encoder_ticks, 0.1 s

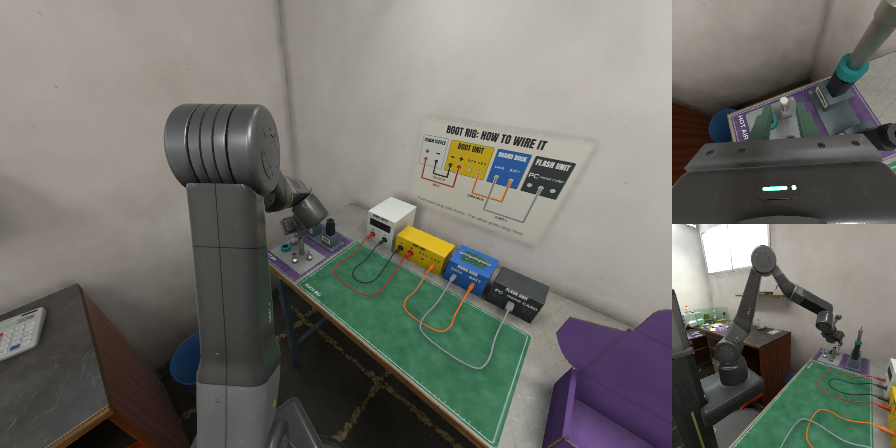R joints 40 33 84 50 31 111, 556 -351 90, 73 -9 -68, -12 -99 -1, 34. Torso joints 347. Base. Head -36 34. Camera -98 -54 587, 67 -49 -56, -59 -81 0
2500,2424,3003,2622,2401,3306,34,347,0,0,2048,1636,2437

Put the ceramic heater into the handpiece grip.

2490,2452,2986,2634,2386,3298,34,347,0,0,2048,1636,2437
